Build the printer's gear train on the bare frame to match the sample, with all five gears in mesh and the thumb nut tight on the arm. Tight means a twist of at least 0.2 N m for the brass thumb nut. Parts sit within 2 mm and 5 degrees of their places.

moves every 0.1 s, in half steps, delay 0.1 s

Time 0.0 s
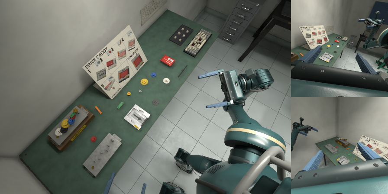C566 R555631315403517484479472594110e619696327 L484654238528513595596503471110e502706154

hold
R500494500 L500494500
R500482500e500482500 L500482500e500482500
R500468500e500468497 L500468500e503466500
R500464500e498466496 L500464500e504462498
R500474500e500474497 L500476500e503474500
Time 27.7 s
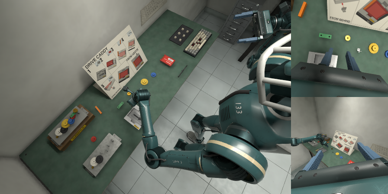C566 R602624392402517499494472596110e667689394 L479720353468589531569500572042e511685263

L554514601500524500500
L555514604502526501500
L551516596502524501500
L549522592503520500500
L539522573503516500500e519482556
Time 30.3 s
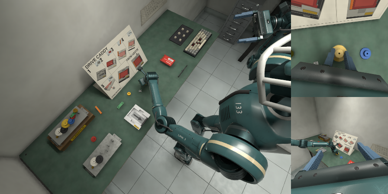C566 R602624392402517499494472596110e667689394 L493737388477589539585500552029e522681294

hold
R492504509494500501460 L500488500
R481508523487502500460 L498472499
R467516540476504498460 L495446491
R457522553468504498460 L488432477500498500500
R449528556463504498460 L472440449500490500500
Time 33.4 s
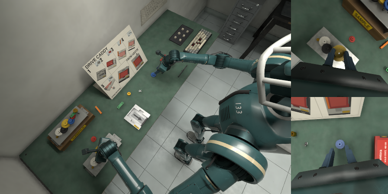C566 R513725402458589515540503592034e611688395 L432717264454589504508500600029e512665210

R497518497507500495500 L495514491500496500500
L498508496
hold
L500500500
hold
hold
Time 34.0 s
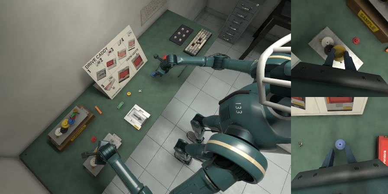C566 R513728401460590518540500592034e610688394 L432719262454589503506500600029e512666210

hold
R493506505500500500503 L502504501500496500500
R484512510 L504508501500492500500
R479520514499500502494 L504512501500492500500
R479524514 L500514500
R485524509 L500514500
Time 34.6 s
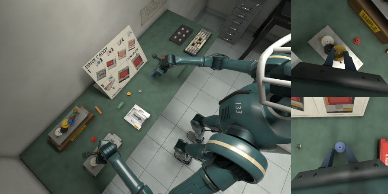C566 R510731404460590517540500592031e607687392 L432721263454589501502500600029e512667211

R495520503 L500514500
R500512500 L500514500
L500516500
L500516500
L500514500
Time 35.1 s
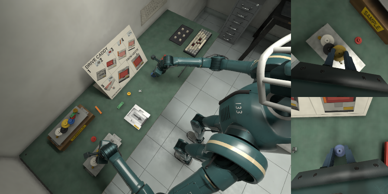C566 R508734404459590517540501592031e606688391 L432725262454589501502500600029e513669211

hold
hold
R500502500500500500479
hold
hold
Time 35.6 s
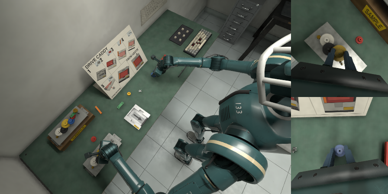C566 R508734404459590517540501592021e606688391 L432726262454589501502500600029e513669212

hold
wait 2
L500502500500500500514
L500502500500500500506
R500500500
hold
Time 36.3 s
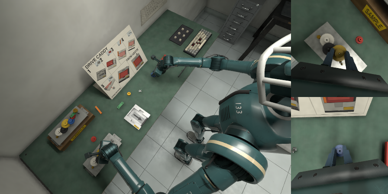C566 R508734404459590517540501592021e606688391 L432726262454589501502500600035e513669212

R500494500 L499492502
R500484500 L500480500
R502464501e500496503 L500458503
R505444504 L502436507
R520432511500498500500 L510430529500506500531
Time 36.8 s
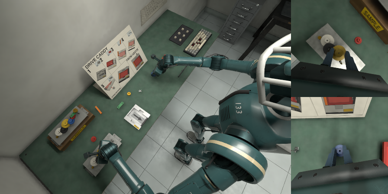C566 R509728404459590517540501592021e606687392 L432718263454589501502500600035e512666211

R541432523500492500500 L520444560500514500500
R562438532500488500500 L527470587500520500500
R573450537498486499500 L531498598498522499500
R575456535500486497500 L535518603498524499500
R569462533501486498500 L533524605500522500500
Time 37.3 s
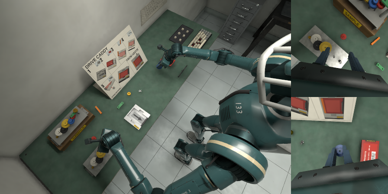C566 R523713411458590514532500595021e620683403 L438712282455589508517500599066e508670220

R554472526500490500500 L532524603500522500500
R536482519498494499500 L533524605500522500500
R520490511498496499500 L533524605500524500500
L533524602500524500500
L533524602500524500500
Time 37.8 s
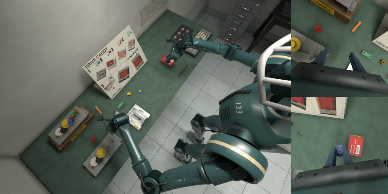C566 R533707417457590511525500597021e629680407 L446718309457589516536500593066e506677236

L535524603500524500500
L534528597500524500500
L530530589500520500500
L524528569500514500500
L516520547503510500500
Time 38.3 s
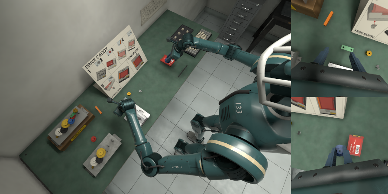C566 R533708417457590511525500597021e628680406 L455725334462589524554501584066e507680253

L508514525
L502506510500502500500
hold
hold
L501500498
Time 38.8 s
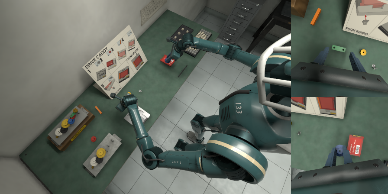C566 R533708417457590511525500597021e628680406 L456727339462589525557501582066e507681256

hold
hold
hold
L495512503500502500503
L489524507
L485534509501504498496
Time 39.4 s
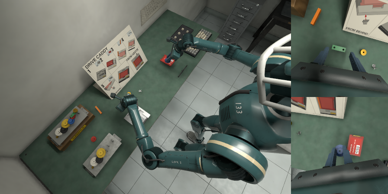C566 R533708417457590511525500597021e628680406 L455730339463589526558501582069e507681257

L485538509
L491534505
L496526502502502501500
L500514500
L501506498500500500500
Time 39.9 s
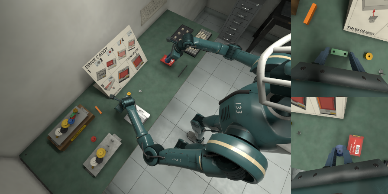C566 R533708417457590511525500597021e628680406 L453737340464589528559499580063e509683259

hold
L502500501500500500479
hold
hold
L500500500
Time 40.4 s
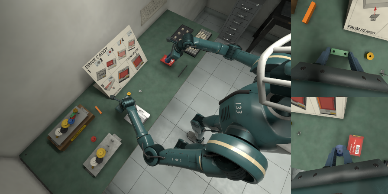C566 R533708417457590511525500597021e628680406 L453737340463589527559500581054e509683259

hold
hold
L500488500
L500472500
L505448504
L512432510500502500500
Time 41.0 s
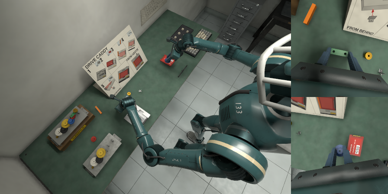C566 R533708417457590511525500597021e628680406 L454732340464589527559499581053e507681258

L528434523500514500500
L546448535500528500500
L563460546500536500500
L571466552500536500500
L575470553498536499500
